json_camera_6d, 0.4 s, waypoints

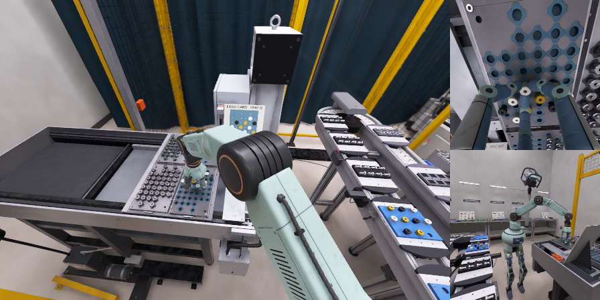R -124 164 753, 0 75 66, -75 -43 50, 13, tips 0 -14 146, 13 7 146, -13 7 146. Base. Camera 626, 0 -75 -66
{"arm": {"position": [-0.124, 0.164, 0.753], "rotation": [-0.659, 0.498, -0.563, -0.752, -0.433, 0.497], "gripper": 0.013, "thumb": [0.000, -0.014, 0.146], "index": [0.013, 0.007, 0.146], "middle": [-0.013, 0.007, 0.146]}, "base": [0.000, 0.000, 0.000]}

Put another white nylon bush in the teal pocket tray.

{"arm": {"position": [-0.124, 0.167, 0.755], "rotation": [-0.659, 0.498, -0.563, -0.752, -0.434, 0.496], "gripper": 0.000, "thumb": [0.000, -0.011, 0.144], "index": [0.008, 0.005, 0.144], "middle": [-0.008, 0.005, 0.144]}, "base": [0.000, 0.000, 0.000]}
